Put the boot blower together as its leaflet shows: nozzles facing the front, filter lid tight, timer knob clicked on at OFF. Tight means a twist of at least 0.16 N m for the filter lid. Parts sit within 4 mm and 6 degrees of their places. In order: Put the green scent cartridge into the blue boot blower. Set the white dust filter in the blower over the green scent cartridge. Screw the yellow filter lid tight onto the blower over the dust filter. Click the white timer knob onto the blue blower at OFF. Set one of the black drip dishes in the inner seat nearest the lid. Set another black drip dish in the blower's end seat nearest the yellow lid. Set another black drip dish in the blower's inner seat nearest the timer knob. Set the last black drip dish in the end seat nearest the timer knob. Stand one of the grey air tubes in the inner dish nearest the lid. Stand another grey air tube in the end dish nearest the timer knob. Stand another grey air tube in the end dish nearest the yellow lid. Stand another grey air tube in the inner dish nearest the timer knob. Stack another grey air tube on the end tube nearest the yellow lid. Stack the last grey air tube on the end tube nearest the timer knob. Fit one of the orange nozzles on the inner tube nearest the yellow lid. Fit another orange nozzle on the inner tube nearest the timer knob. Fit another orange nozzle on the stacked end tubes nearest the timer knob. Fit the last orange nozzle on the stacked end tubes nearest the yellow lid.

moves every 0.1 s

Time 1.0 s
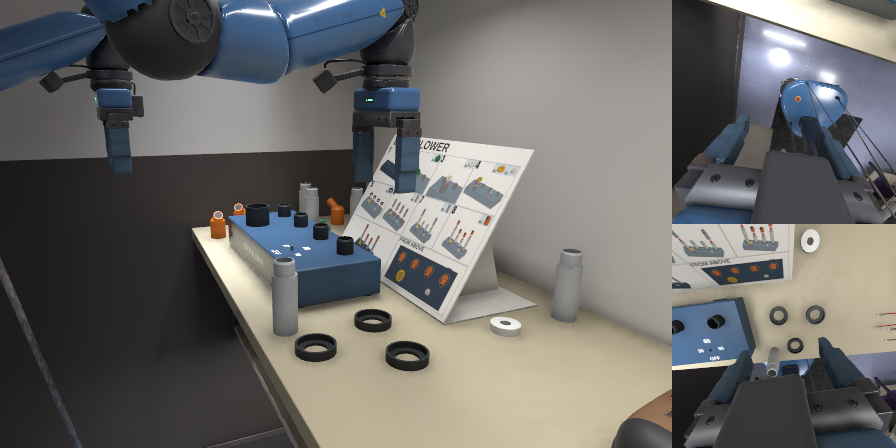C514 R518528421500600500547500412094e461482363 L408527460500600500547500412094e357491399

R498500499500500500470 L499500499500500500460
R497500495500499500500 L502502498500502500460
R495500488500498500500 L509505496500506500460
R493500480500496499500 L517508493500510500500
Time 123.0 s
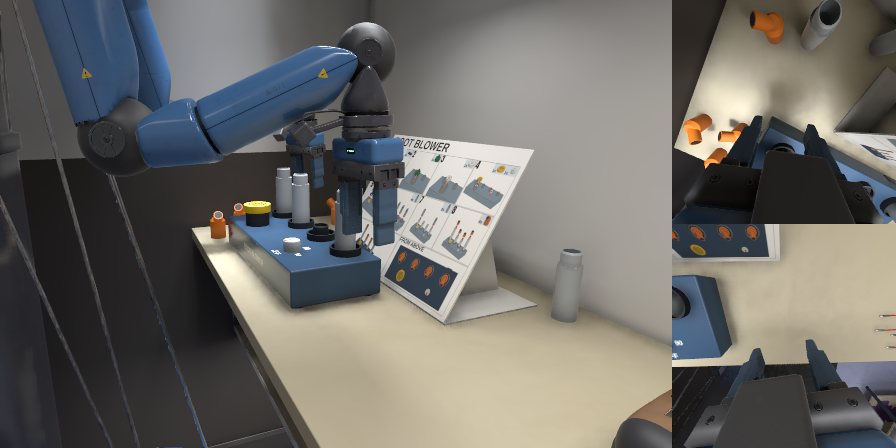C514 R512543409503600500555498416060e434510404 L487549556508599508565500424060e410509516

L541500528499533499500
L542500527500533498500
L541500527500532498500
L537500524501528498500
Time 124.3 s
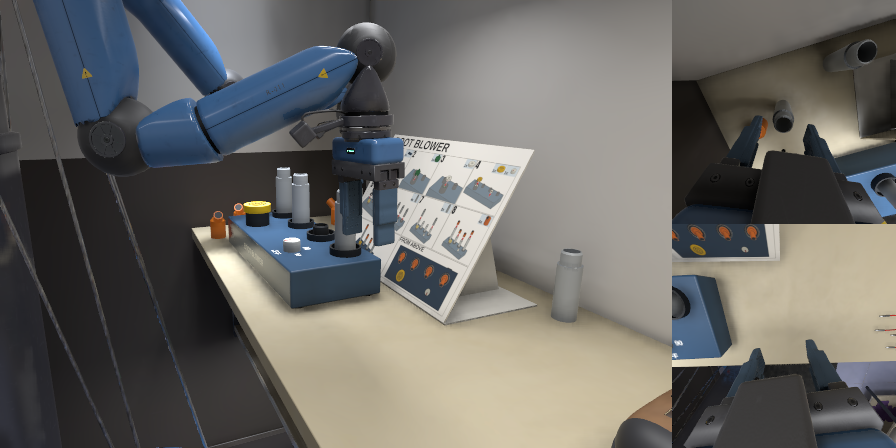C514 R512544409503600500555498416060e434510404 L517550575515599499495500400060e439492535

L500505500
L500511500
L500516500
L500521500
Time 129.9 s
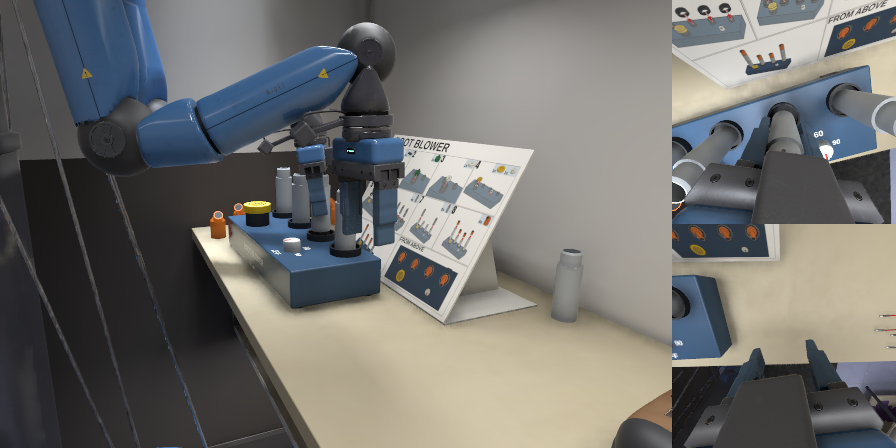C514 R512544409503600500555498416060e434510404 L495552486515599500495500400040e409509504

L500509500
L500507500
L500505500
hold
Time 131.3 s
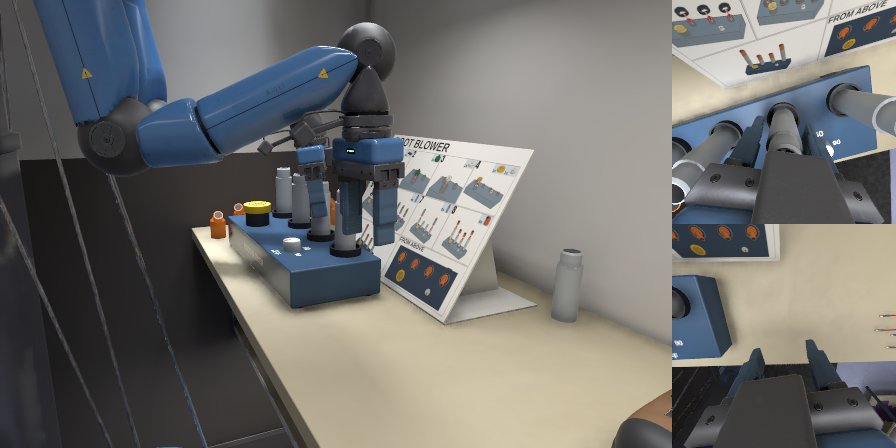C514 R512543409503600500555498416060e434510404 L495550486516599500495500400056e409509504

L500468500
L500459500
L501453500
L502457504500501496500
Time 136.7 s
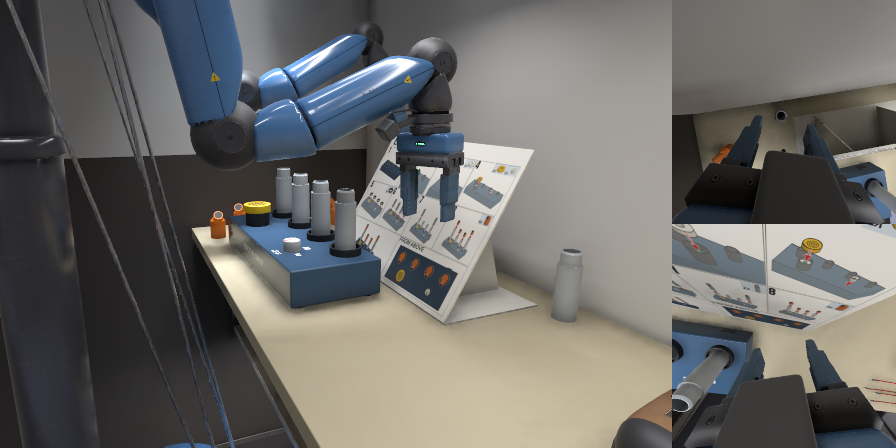C514 R538544441503600500572498431060e464510419 L544518552541591503508500400060e450494527

L510546505501500496500
L504550502
L501549500
L500544498
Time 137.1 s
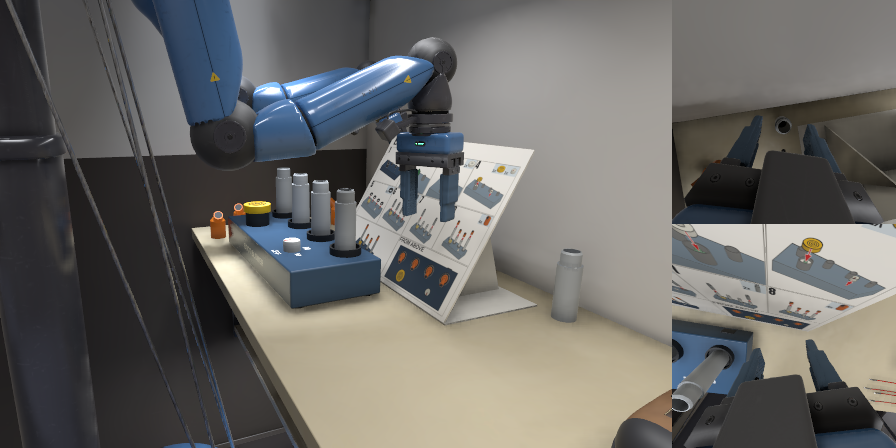C514 R538543441503600500572498431060e464510419 L547539553543590503508500400060e446496526

L500536497
L501527497
L501517498
L500509499
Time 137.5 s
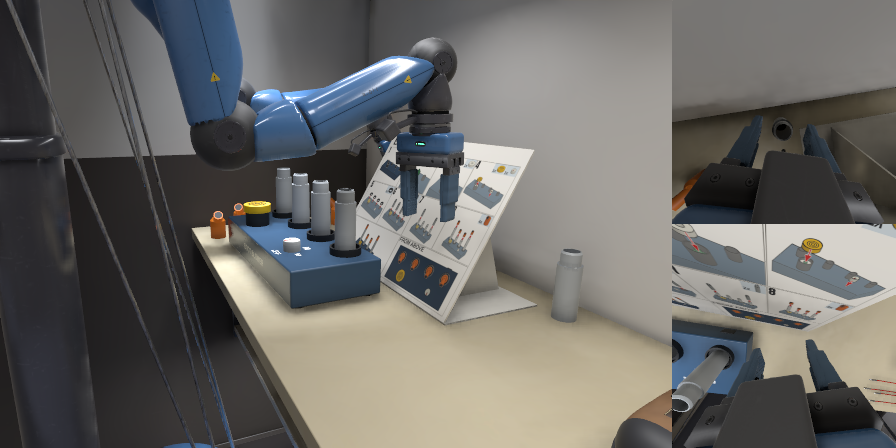C514 R538544441503600500572498431060e464510419 L547549552543590504508500400060e446497525

hold
hold
hold
L500501499
L500503499500501500500
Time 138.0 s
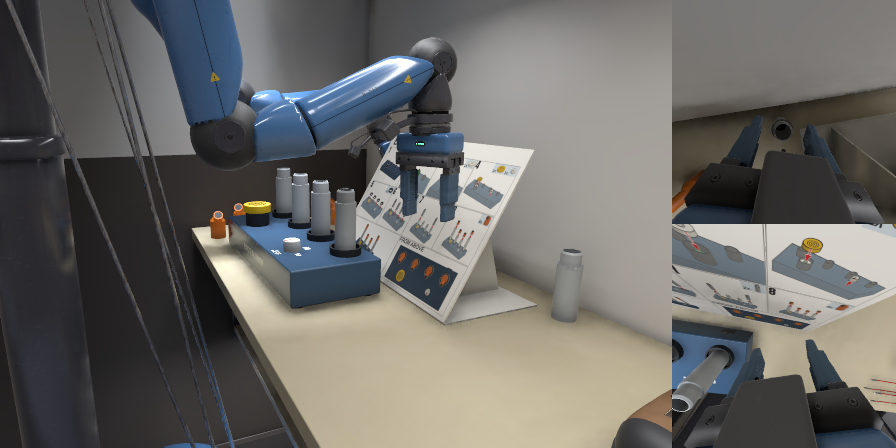C514 R538543441503600500572498431060e464510419 L547550552543590503508500400060e446497525

L499507499500502500500
L499510499500503500500
L499516499
L499521500500502500500
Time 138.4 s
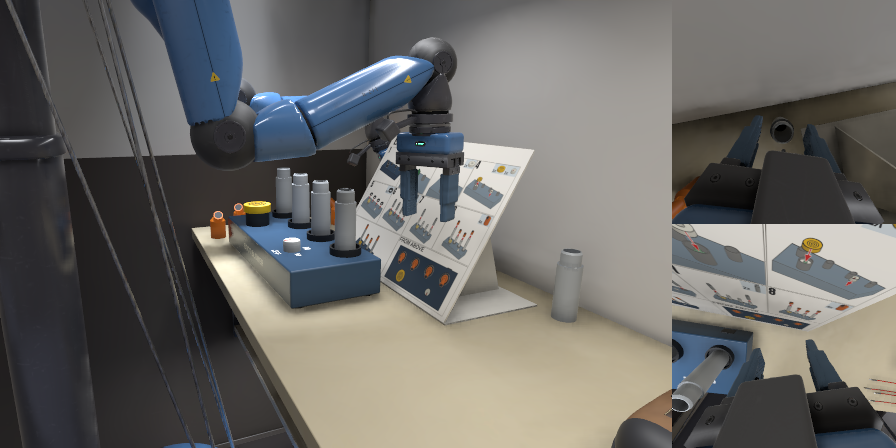C514 R538543441503600500572498431060e464510419 L547556551543590502504500400060e446497525

L499526500
L500529500
L500528499
L500523499
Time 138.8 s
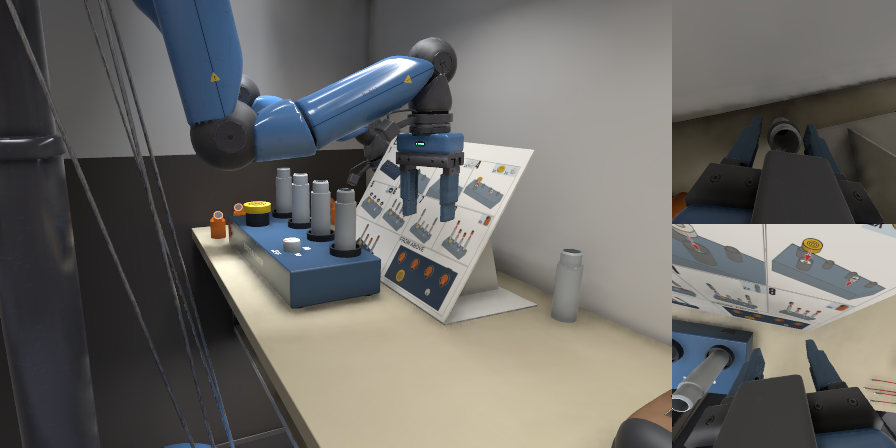C514 R538544441503600500572498431060e464510419 L547568551543590501503500400060e448495526

L500517500
L499512500500501500472
L499507500
hold
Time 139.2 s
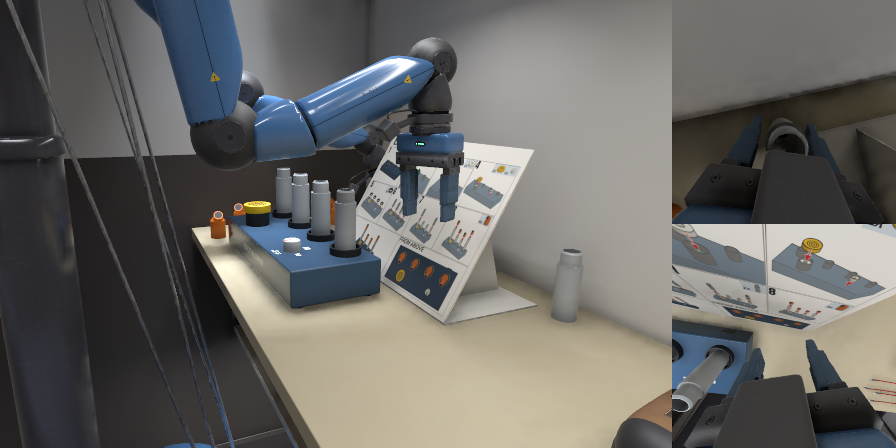C514 R538544441503600500572498431060e464510419 L547573551543590501502500400059e450494527

L500500500
hold
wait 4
L500500500500500500520
hold
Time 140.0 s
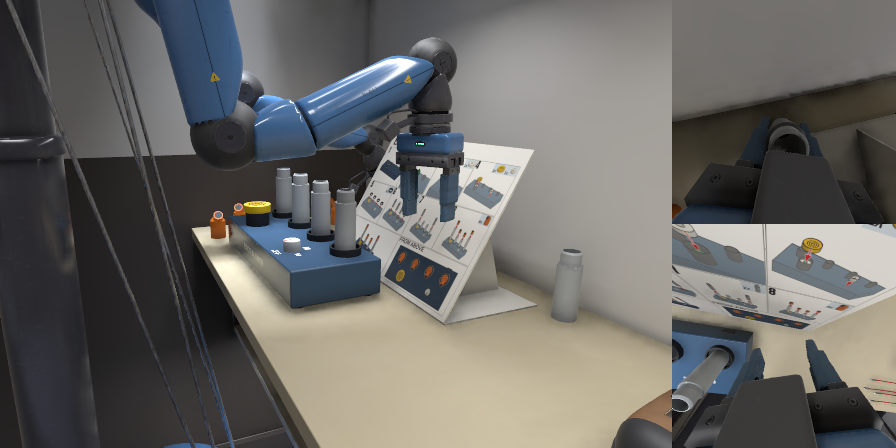C514 R538543441503600500572498431060e464510419 L547573551543590501502500400040e450494527

hold
hold
hold
hold
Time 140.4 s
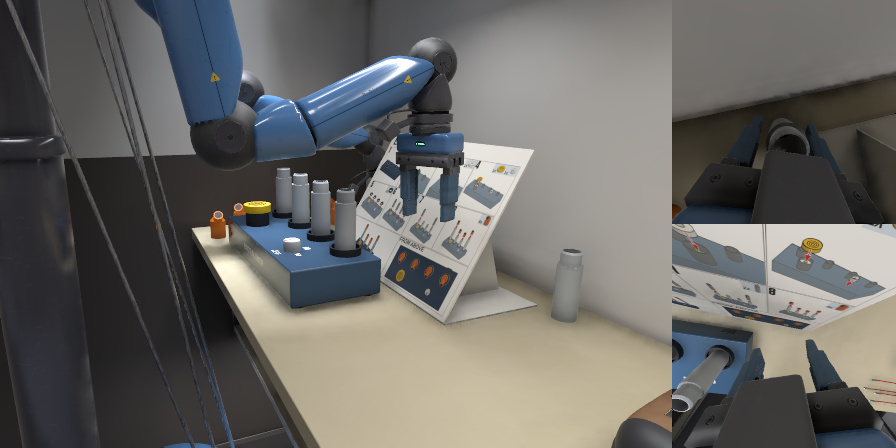C514 R538544441503600500572498431060e464510419 L547573551543590501502500400060e450494527

L500495500
L500489500
L499482500
L499474500
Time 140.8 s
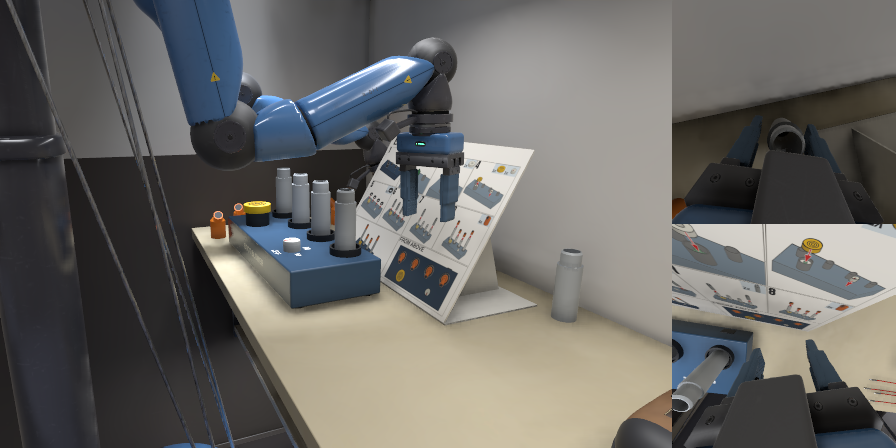C514 R538544441503600500572498431060e464510419 L547570551543590501502500400060e448495526

L499468500
L500465500
L500469500
L500475500
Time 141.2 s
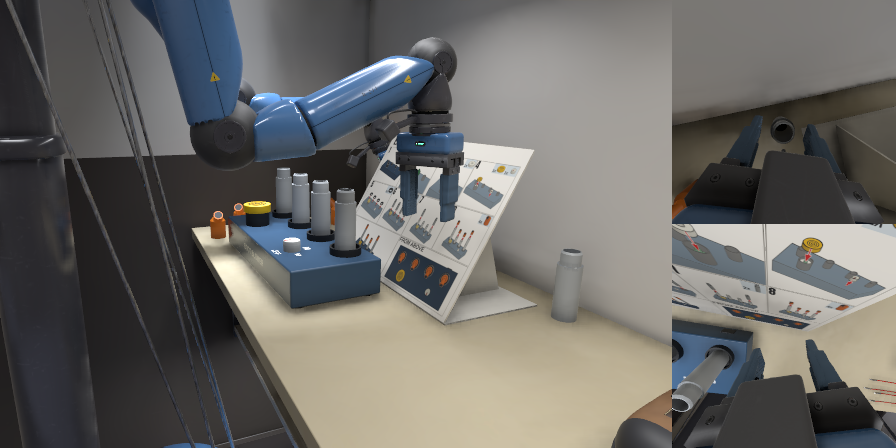C514 R538543441503600500572498431060e464510419 L547554551543590501502500400060e445497525

L501483500
L501491500
L500496500
L500498500
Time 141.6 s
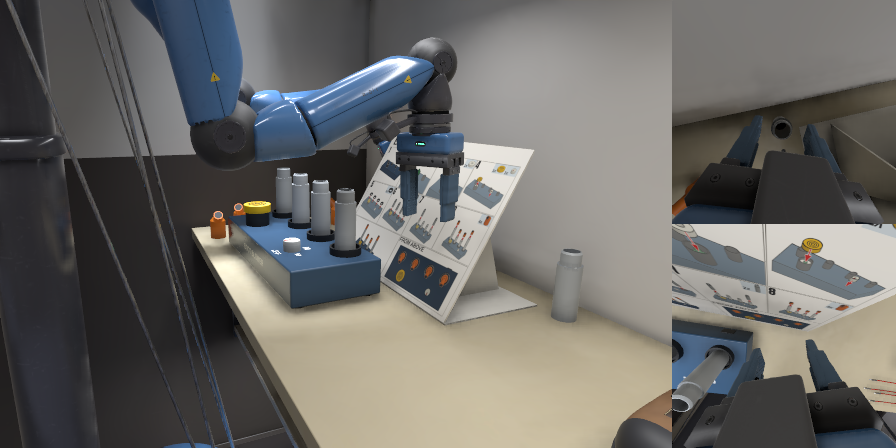C514 R538544441503600500572498431060e464510419 L547550551543590501502500400060e445497525

hold
hold
hold
L500505500
L500511500
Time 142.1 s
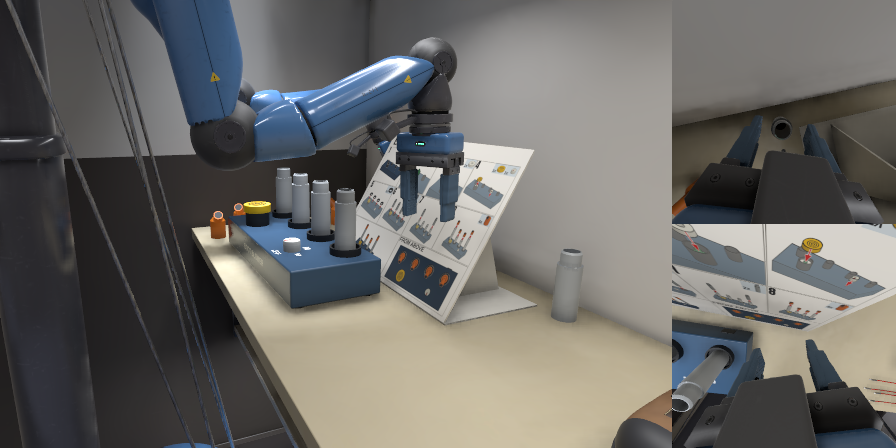C514 R538543441503600500572498431060e464510419 L547550551543590501502500400060e445497526

L499517500
L499521500
L500528500
L500532500
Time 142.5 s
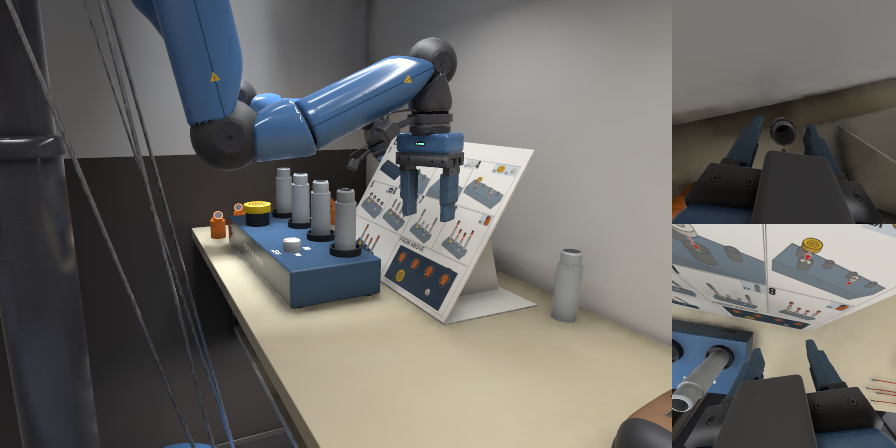C514 R538543441503600500572498431060e464510419 L547560551543590501502500400060e446496526

L500529499
L500524499
L500518500
L499512500500500500471
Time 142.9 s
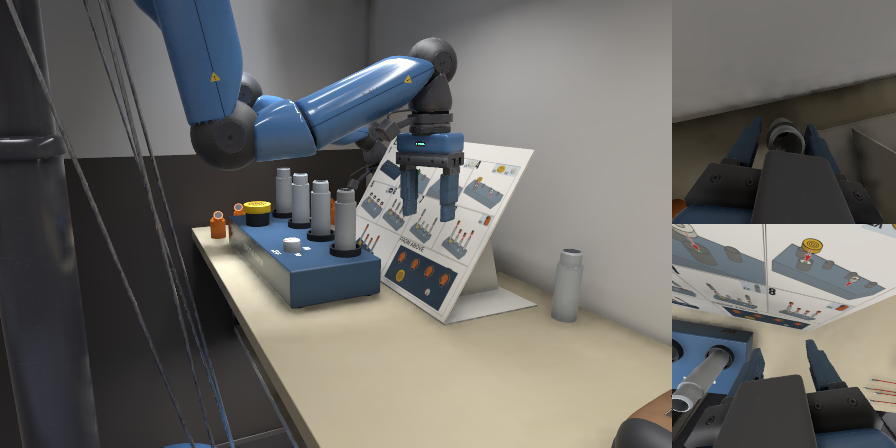C514 R538544441503600500572498431060e464510419 L547571551543590501502500400060e449494527

L499506500
L500503500
hold
hold
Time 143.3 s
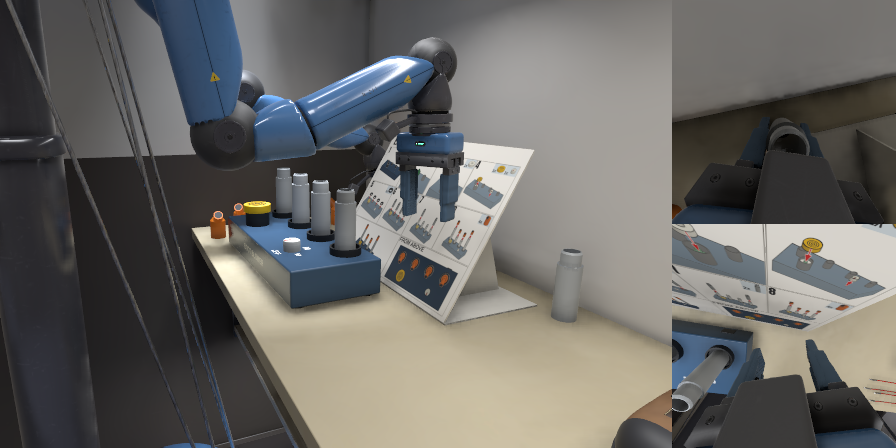C514 R538543441503600500572498431060e464510419 L547573551543590501502500400040e450493527

hold
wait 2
L500500500499500500520
hold
hold
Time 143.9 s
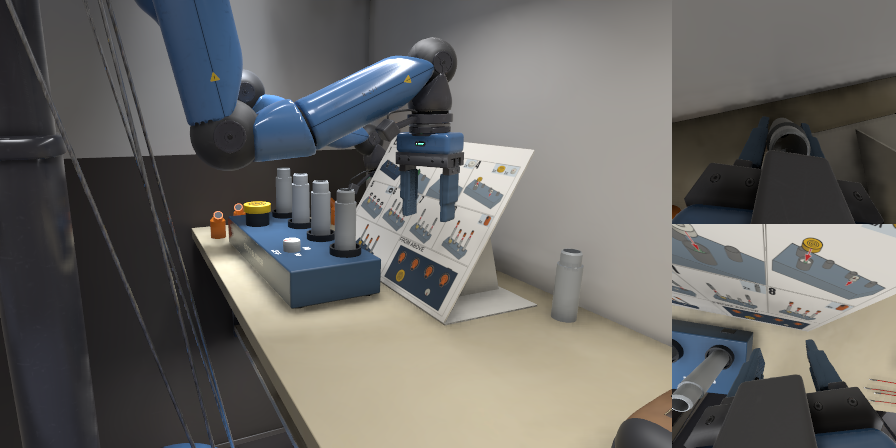C514 R538543441503600500572498431060e464510419 L547573551543590500502499400050e450493527

hold
hold
hold
L499495500
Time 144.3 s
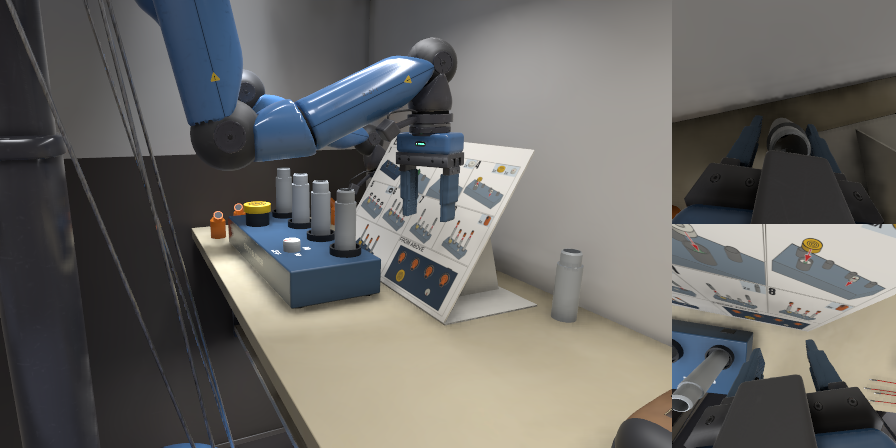C514 R538544441503600500572498431060e464510419 L547573551543590500502499400060e450493527

L499489500
L500482500
L500474500
L499468500
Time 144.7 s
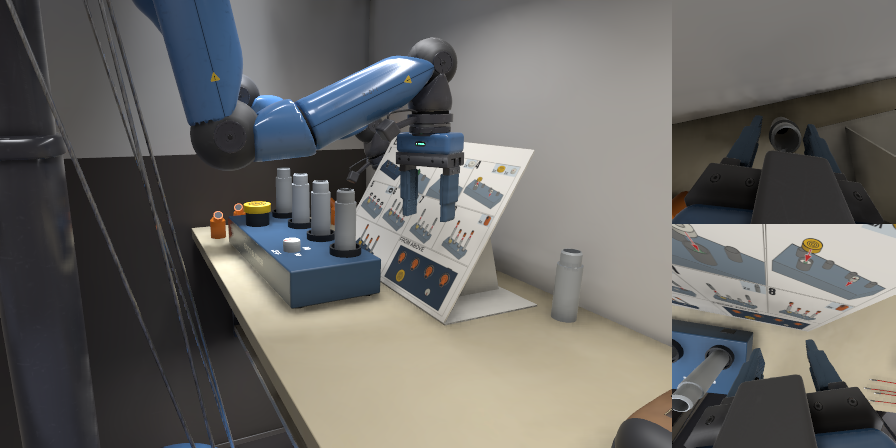C514 R538544441503600500572498431060e464510419 L547566551543590500502499400060e447495526

L500465500
L500468500
L500475500
L500483500
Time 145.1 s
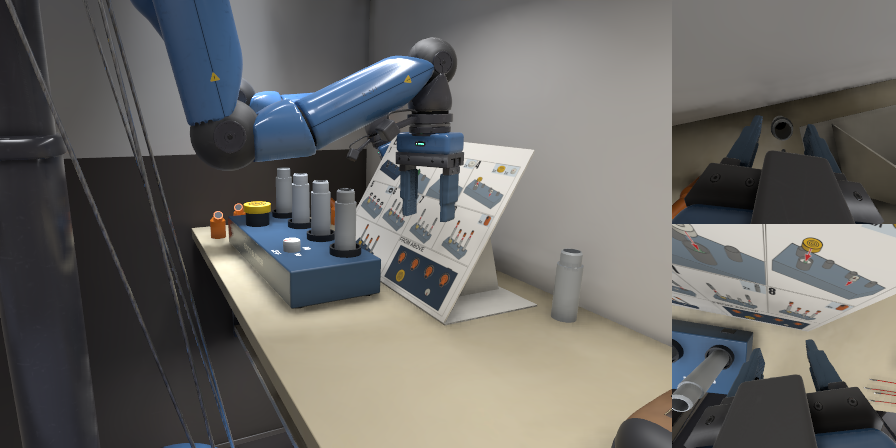C514 R538543441503600500572498431060e464510419 L547551551543590500502499400060e445497526

L501490500
L500496500
hold
hold
hold
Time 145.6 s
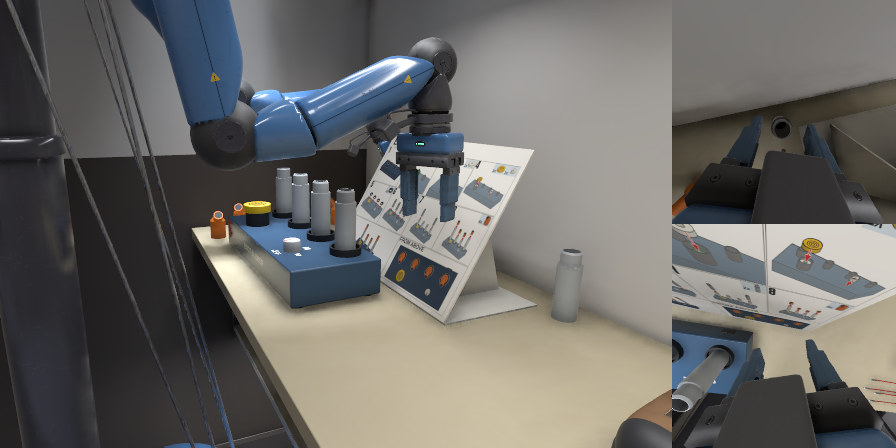C514 R538543441503600500572498431060e464510419 L547549551543590500502499400060e445497526

L500504500
L500510500
L500517500
L501522500501499499500
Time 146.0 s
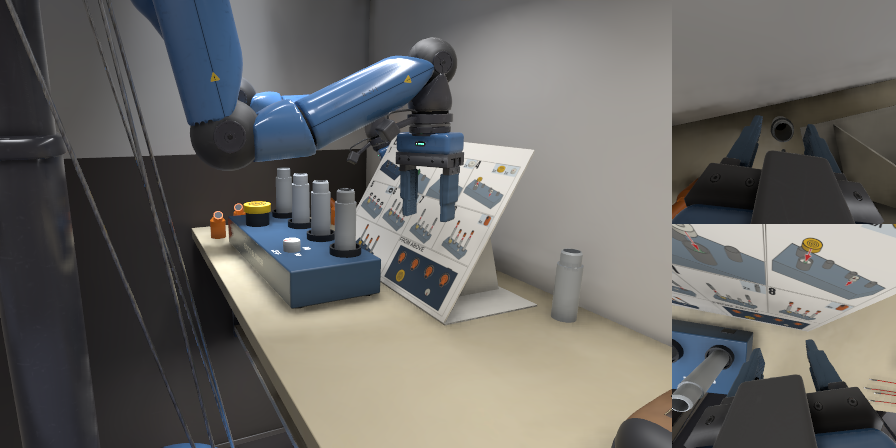C514 R538543441503600500572498431060e464510419 L547555551543590501502499400060e446496526

L501528500
L500531500
L500529500
L500524500
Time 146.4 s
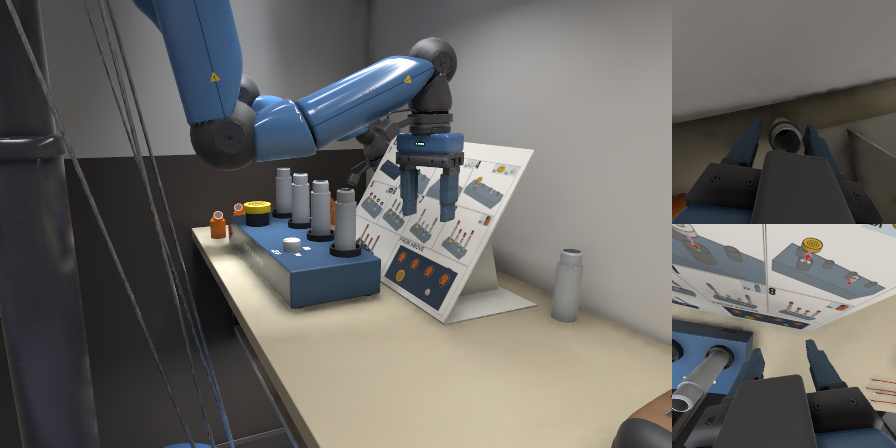C514 R538543441503600500572498431060e464510419 L547568551544590501503500400060e447495526

L500517500
L500512500500500500471
L500507500
L500503500
